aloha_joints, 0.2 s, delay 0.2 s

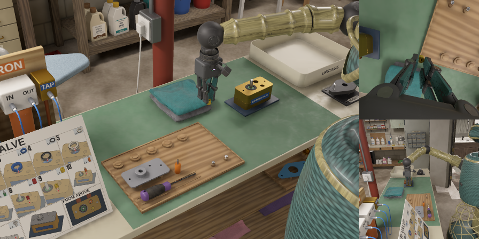R joints 111 40 74 105 105 84 -114, 720 -122 144, 0 0 -100, 7 100 0, 14. Torso joints 522. Base. Camera -243 816 1043, 61 -52 -60, -63 -77 3
[1.942, 0.699, 1.300, 1.838, 1.832, 1.473, -1.983, 0.13, 0.522, 0.000, 0.000, 0.000]

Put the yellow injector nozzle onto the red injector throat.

[1.982, 0.880, 1.275, 1.846, 1.823, 1.529, -2.015, 0.09, 0.521, 0.000, 0.000, 0.000]
